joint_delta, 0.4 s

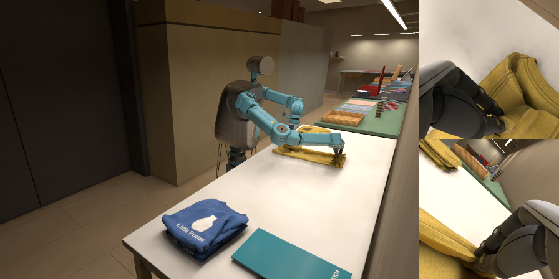R joints 68 36 -55 60 114 -53 -68, 645 -174 836, 16 36 -92, 38 84 40, 0, tips 15 39 125, 22 48 125, 5 47 126. L joints 89 -14 -86 79 81 -81 -17, 369 -152 861, 12 37 -92, 29 87 39, 0, tips 15 -37 125, 22 -50 126, 3 -46 123. Torso joints 230. Base. Camera 364 -1665 1413, -31 89 -34, 94 33 -1

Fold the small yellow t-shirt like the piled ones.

R488497511487511496473501t504535483i497479489m501489493 L493481476475494517501501t504464482i497523488m502506496 B500500500
